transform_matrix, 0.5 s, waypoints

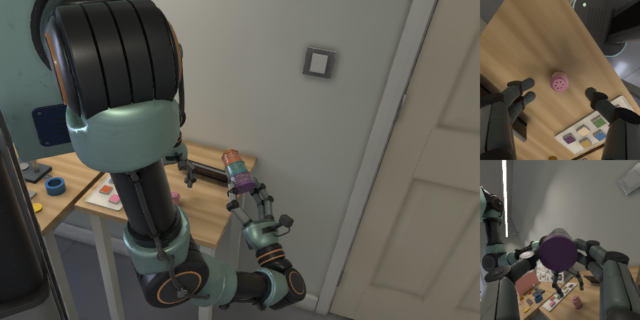R 364 -10 239, 4 89 45, 90 16 -40, 47, tips 0 -36 145, 12 28 146, -12 28 146. L 283 246 74, 1 -2 -100, -100 -2 -1, 78, tips 0 48 145, 12 -47 146, -12 -47 147. Base. Camera 4 -591 804, 41 70 -58, 88 -46 7
right matrix: 0.429 0.902 0.044 0.364 -0.427 0.160 0.890 -0.010 0.796 -0.401 0.454 0.239; gripper: 0.047; thumb: 0.000 -0.036 0.145; index: 0.012 0.028 0.146; middle: -0.012 0.028 0.146
left matrix: 0.020 -1.000 0.009 0.283 -1.000 -0.020 -0.020 0.246 0.020 -0.008 -1.000 0.074; gripper: 0.078; thumb: 0.000 0.048 0.145; index: 0.012 -0.047 0.146; middle: -0.012 -0.047 0.147
base: 0.000 0.000 0.000

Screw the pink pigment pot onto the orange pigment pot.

right matrix: 0.293 0.955 0.041 0.364 -0.450 0.100 0.887 -0.010 0.843 -0.279 0.459 0.240; gripper: 0.032; thumb: 0.000 -0.003 0.134; index: 0.012 0.002 0.138; middle: -0.012 0.001 0.137
left matrix: 0.055 -0.998 0.004 0.280 -0.998 -0.055 -0.001 0.248 0.001 -0.004 -1.000 0.073
